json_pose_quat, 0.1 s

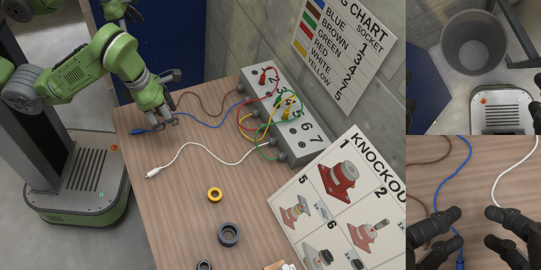R 513 -210 92, 34 9 -94, 29 -96 1, 24, tips 19 -20 146, 18 20 146, -18 20 147, -18 -20 146. L 328 188 8, 34 -1 -94, -6 -100 -1, 126, tips 18 74 147, 18 -74 147, -18 -74 147, -18 74 147. Camera 633 -720 777, -3 56 -83, 100 8 2
{"right": {"position": [0.513, -0.210, 0.092], "rotation": [0.021, -0.973, -0.145, -0.176], "gripper": 0.024, "thumb": [0.019, -0.020, 0.146], "index": [0.018, 0.020, 0.146], "middle": [-0.018, 0.020, 0.147], "ring": [-0.018, -0.020, 0.146]}, "left": {"position": [0.328, 0.188, 0.008], "rotation": [0.001, 0.984, -0.031, 0.174], "gripper": 0.126, "thumb": [0.018, 0.074, 0.147], "index": [0.018, -0.074, 0.147], "middle": [-0.018, -0.074, 0.147], "ring": [-0.018, 0.074, 0.147]}}

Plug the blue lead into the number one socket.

{"right": {"position": [0.477, -0.206, 0.075], "rotation": [0.012, -0.985, -0.147, -0.088], "index": [0.018, 0.021, 0.146], "ring": [-0.018, -0.020, 0.147]}}
